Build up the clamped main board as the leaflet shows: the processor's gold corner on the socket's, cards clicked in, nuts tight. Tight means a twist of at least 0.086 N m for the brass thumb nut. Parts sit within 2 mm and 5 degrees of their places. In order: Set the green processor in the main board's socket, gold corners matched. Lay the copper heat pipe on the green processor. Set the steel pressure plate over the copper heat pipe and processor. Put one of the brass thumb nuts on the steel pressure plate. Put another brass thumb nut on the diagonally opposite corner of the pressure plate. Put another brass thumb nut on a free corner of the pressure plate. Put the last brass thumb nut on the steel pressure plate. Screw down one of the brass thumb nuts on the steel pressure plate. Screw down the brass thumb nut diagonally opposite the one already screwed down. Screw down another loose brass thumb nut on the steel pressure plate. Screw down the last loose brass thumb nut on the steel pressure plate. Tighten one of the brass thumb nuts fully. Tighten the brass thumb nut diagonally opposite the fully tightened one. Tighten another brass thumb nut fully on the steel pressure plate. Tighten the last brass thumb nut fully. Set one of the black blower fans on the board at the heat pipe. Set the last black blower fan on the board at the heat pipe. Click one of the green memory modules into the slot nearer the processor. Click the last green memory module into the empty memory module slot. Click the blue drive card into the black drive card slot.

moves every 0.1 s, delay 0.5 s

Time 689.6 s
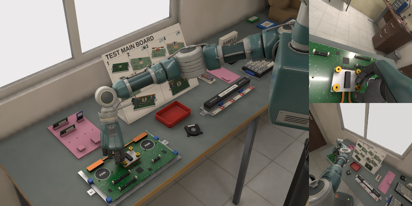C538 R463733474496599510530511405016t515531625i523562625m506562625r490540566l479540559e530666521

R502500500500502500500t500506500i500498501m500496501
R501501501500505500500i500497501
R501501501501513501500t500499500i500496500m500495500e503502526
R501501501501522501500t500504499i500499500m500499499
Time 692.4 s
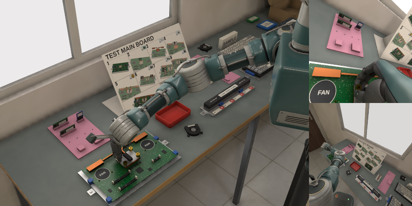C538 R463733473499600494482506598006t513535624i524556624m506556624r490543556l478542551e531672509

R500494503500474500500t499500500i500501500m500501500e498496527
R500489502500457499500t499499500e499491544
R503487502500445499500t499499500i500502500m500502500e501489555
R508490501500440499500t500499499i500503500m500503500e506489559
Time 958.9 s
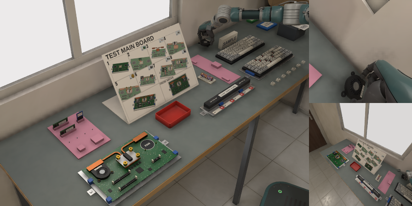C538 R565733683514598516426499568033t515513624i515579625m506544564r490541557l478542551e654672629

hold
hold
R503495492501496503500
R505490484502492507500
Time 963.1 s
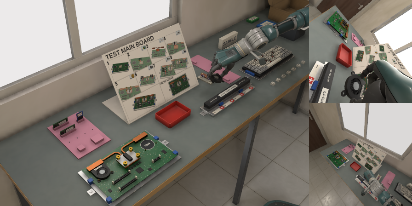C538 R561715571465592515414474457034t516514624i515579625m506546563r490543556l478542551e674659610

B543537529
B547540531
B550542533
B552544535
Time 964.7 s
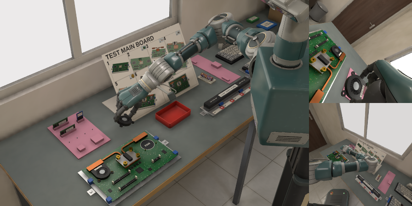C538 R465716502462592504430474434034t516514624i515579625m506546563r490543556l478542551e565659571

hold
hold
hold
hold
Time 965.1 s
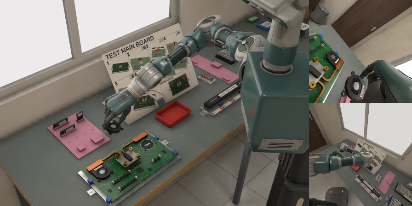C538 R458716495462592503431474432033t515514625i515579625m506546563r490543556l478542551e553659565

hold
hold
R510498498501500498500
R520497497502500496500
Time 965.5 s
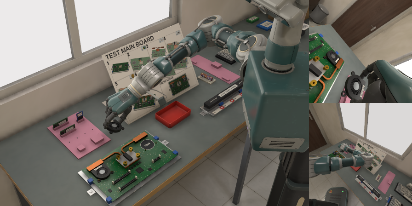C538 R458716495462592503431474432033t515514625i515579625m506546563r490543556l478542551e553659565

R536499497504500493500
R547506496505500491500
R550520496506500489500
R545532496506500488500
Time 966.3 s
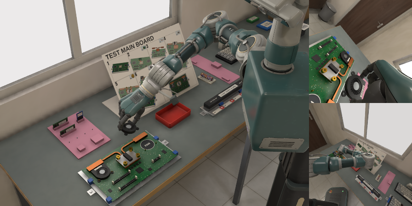C538 R474717494472596509429485431033t515514625i515579625m506546563r490543556l478542551e558656567

R501506499
hold
hold
hold
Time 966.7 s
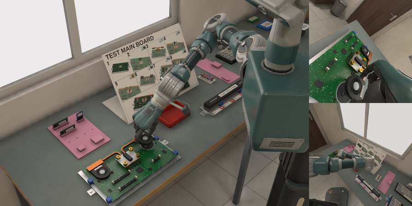C538 R487732494484598514428498431033t515514625i515579625m506546563r490543556l478542551e560658567

R501499500
R502499502500501499500
R502500504499501499500
R502501505499501499500
R502504504
R502506501
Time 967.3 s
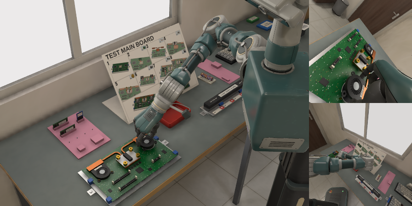C538 R487735494485598515428499431033t515514625i515579625m506546563r490543556l478542551e559660566

R501507500
R501506499
R501504499
R501502499
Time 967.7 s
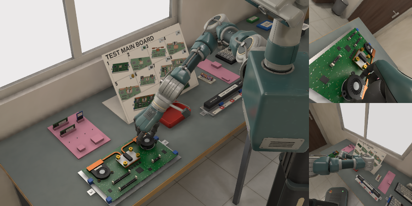C538 R488735496486598514427500432033t515514625i515579625m506546563r490543556l478542551e560659567

hold
hold
hold
Rt500508499i501491499
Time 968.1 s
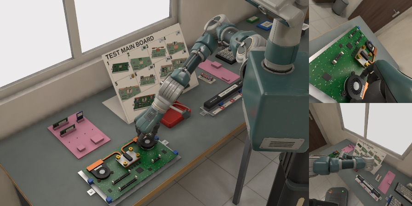C538 R488738496487598514427500432033t515514625i515579625m506546563r490543556l478542551e560660567

Rt501500500i500499500
Rt500499500i500501500
Rt500499500i500502500
Rt500498500i500502500
Rt500497500i500502500
Rt500494500i500504500m500499504r500499504l500499503
Rt500493500i500502500m500499506
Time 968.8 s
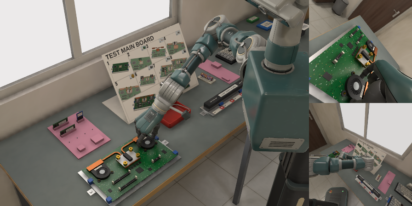C538 R488738496487598514427500432035t515513624i515581625m506546563r490543556l478542551e560660567

Rm500500506r500498507l501498506
Rt500493500m500500506
R502498499t500492500m500499505r500501503l500500503
R502494499m500499504r500500502l500500502
R502486500500501500500t500492499m500499503r500500502
R501476500t500499500
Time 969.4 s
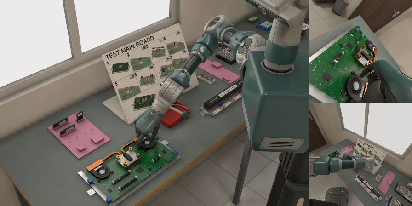C538 R488738496486598514427500432038t515512625i515585625m506544566r490542559l478541553e560660566

R500472499500500500500t500503500r500499501l500500501
R500476498t500504500r500499501
R500484499
hold
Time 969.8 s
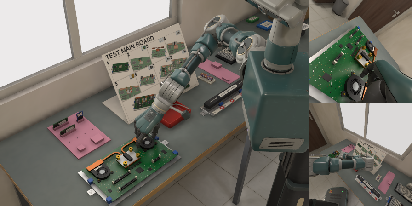C538 R488738496487598514427500432043t515507625i515585625m506544573r490542564l478540558e561660567

hold
hold
Ri500501500
Rt500495501i502506501m500501512
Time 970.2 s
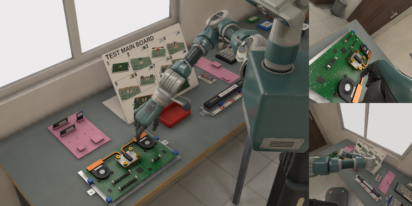C538 R488728496487598514427499432043t515507624i515585625m506543574r490540566l478539559e562655568

Rt500488500i505513500m499513533
Rt500483499i506514500m499544547
Rt500485498i507514498m501558537
Rm501547516
Rm501525501
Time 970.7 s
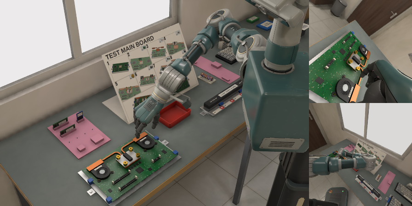C538 R488726496487598514427500432042t515508624i515586626m506543575r490540566l478540559e562655568

hold
hold
hold
hold
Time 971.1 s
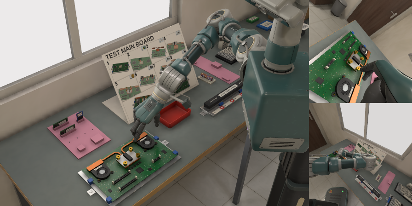C538 R488726496487598514427500432093t515490623i522604625m506591626r490540566l478540559e562655568

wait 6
R493498497499505502500t500510501i500494501m500493500
R482496495497511505500t500516501i500489501m500488500
R467495496494519509500t500515501i500488501m500487501
R454495499491527513500t500513500i500493499m500487500e485524491
R446496504488531515500t500513500i500492499m500488500e483530487
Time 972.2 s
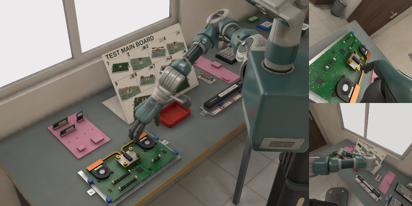C538 R488726496487598514427500432096t515488623i524606624m506606625r490540566l478540559e562655568

R443496508487533515500t500514500i500490499m500488500e483535484
R442497513487534513500t500513500i500489500m500488500e481537480
R442498516488534511500t500510500i500488500m500488500
R441500519490535505500t500509500i500488500m500488500
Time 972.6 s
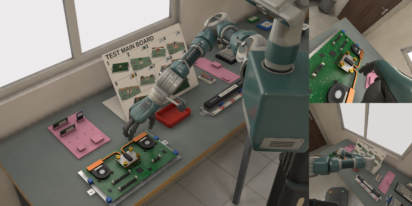C538 R480725495482598511418491444078t515502624i524594626m506595625r490540566l478540559e559659567

R441501520491535499500t500508500i500488500m500488500
R440501520493535495500t500507500i500488500m500495500e448519456
R441502519495535493500t500503500i500495500m500495500e442510450
R447503517496533492500i500498500m501500500e443502447
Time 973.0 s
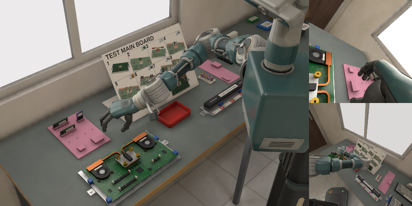C538 R456723498468594506406468489049t515517624i524583625m506580625r490540566l478540559e551673560

R455504514497528493500t500504499i500498499m500496499r500500499e449495449
R468502510499520495500t500501500i500498500m500499500r499500500
R481501506500513497500t500503499m500498499r499500500
R493500503501507498500t501508498i499496499m500496499r500501498l501500498
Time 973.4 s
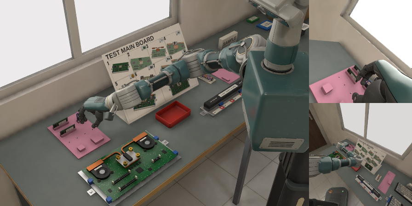C538 R431724506470595509413469539024t515528624i524568626m506566625r490540566l478540559e534685544

Rt500501500i500499500m500499500r501500500l501499500
R500499499t500504499i500497499m500498499r500500499l501500499
Rt499495502i500501501m500503501r500500501l500500501
Rt499496501r500500501l500500501
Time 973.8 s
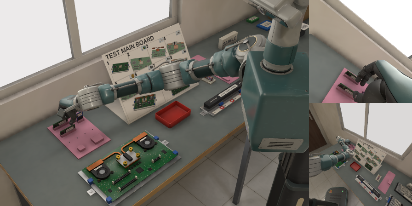C538 R412725512484598513433479571018t515531624i524564625m506563625r490540566l478540559e514684525

hold
R501499498e497492504
Re494483509
R501499499e493478511
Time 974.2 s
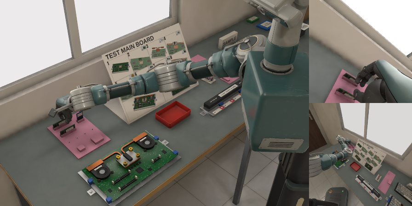C538 R410725513487598515437480575012t516534623i524562625m506561624r490540565l479539559e511683521

R501500499499500500500e493478510
R502500498e493478508
R502499498e493478506
Re492477504
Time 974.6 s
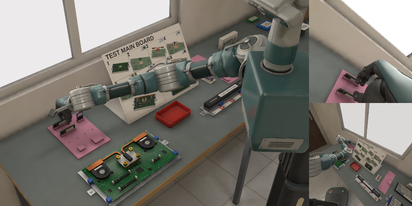C538 R410725513487598515437480575018t515530624i523563626m506564625r490540566l479539560e511682521

R501500498e492477502
Re492477501
R502500498e492478500
R502499498500500499500e492478498
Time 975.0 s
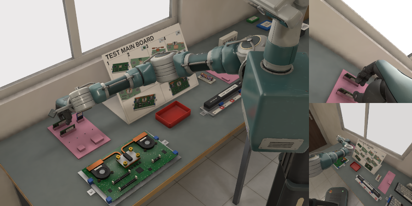C538 R410725513486598515437480575018t515530624i523563626m506564625r490540566l479539560e508673526

Re494482497
hold
hold
hold
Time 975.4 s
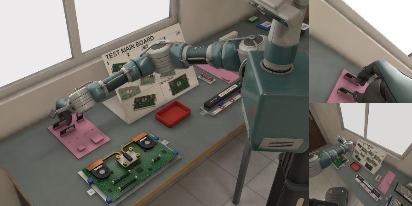C538 R410725513486598515437480575018t515530624i523563626m506564625r490540566l479539560e505663527

R501504502
R500509504499500499500
R500517503
R500521502499500499500
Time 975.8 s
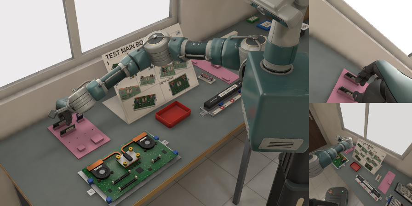C538 R410725513487598515437480575018t515530624i523563626m506564625r490540566l479539560e502656527

R501520500
R501515499
R502510499
R501505500
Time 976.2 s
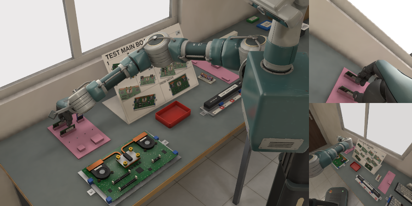C538 R410728514488598514437481575018t515530624i523563626m506564625r490540566l479539560e502657527

hold
R501500499
hold
hold
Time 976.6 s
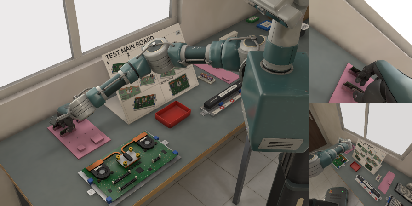C538 R410736514489598513437482576018t515530624i523563626m506564625r490540566l479539560e502662524

hold
hold
R501498499e500497499
R502498499e499497499
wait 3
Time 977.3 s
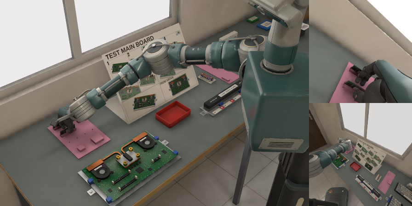C538 R409737514488598513437482576018t515530624i523563626m506564625r490540566l479539560e502663524

Rt500505500i500494500m500495500
hold
Rt500505500i500494500m500495500
Rt500505500i500494500m500495500
Rt500504500i500494500m500495500
Rt500504500i500494499m500495500
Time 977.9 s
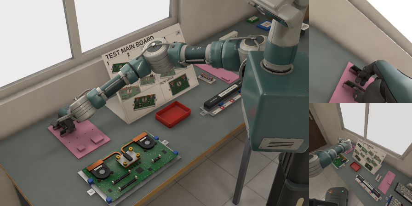C538 R410737514488598513437482575018t515530624i523563626m506564625r490540566l479539560e502662524

Rt500505500m500495500
Rt501508497i499494498m500497498
R501499499t503526488i496486494m499489493r500500498l500500498
Rt506540476i494478489m498482488r500500497
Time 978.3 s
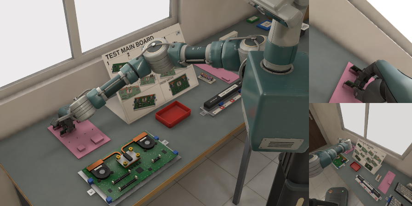C538 R410736515488598513437482575006t515536624i523556626m506558625r490540566l479539560e502662524

Rt507543472i493476487m498480487l501500497
Ri494475487m498479487r500500497
Rr500500497l501501497
Rr500500497
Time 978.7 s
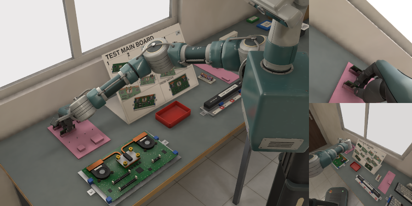C538 R410736515488598513437482576000t515539625i524552626m506553626r490540566l479539560e502662524

Ri493475486r500500497l500500498
R501497499r500500497l500500498
R501494499
R501489499
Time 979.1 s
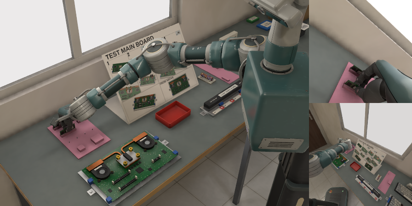C538 R410736515488598513437482576000t515541623i524551626m506553625r490540563l479539557e502662524

R502483499r500501498l500501498
R504478496499500501500
R509475490499499504500
R517474480498499507500r499502499l500501499
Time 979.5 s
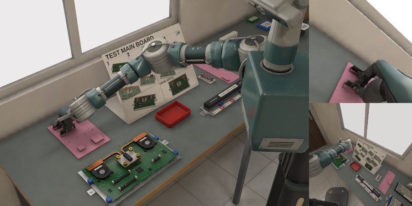C538 R410736515488598514437482576000t515541623i524551626m506553625r490540559l479540554e502661524

R528475468497499511500e510491519
R534478458496499513500e509495515
R538483452495499514500e507500510
R539489449494499513500e504505504
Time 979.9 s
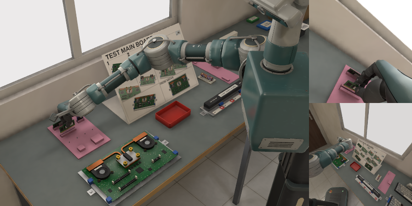C538 R410730514488598513437482576000t514541623i524551626m506553625r491541557l479541552e503659526

R540494448494499510500
R540497449495499504500
R540499449497499497500e490509482
R541502450499500490500e486507475
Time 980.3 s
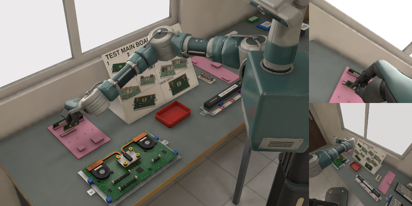C538 R420720502474596509439476575000t514541623i524551626m506553625r490542556l478542551e507655534

R542506452501500485500e484508469
R542509457503500483500e486511468
R542512464504500483500e489513469
R537515472503500485500e491508474
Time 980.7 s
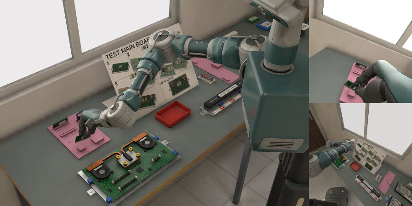C538 R436717481460592500441474577000t514541623i524551626m506553625r490542556l478542551e507658533

R530517481503500488500e491498479
R520515490502500492500e492492486
R510512495e495493492
R504507498e497495496
